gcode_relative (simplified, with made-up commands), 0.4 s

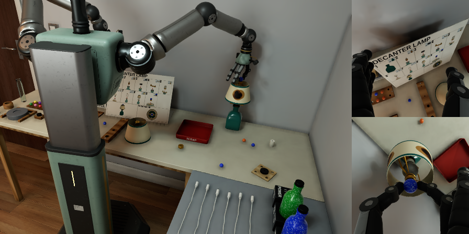R 505 -705 329, 1 0 -100, -69 72 0, 20, tips 0 -20 145, 23 86 142, 0 18 146, -23 85 142. L 514 2 384, 49 -30 -82, -52 -85 0, 126, tips 0 76 145, 23 -74 147, 0 -74 147, -23 -74 147. Base. Camera -942 -533 826, 87 12 -48, 16 -99 5

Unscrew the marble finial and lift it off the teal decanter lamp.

T1 G91 G1 X-0.7 Y0.1 Z0.1 A0.0 B0.0 C46.2 S5.6
T1 M100 (index) 0.0 -3.5 2.1
T1 M100 (ring) 0.0 -5.6 2.5
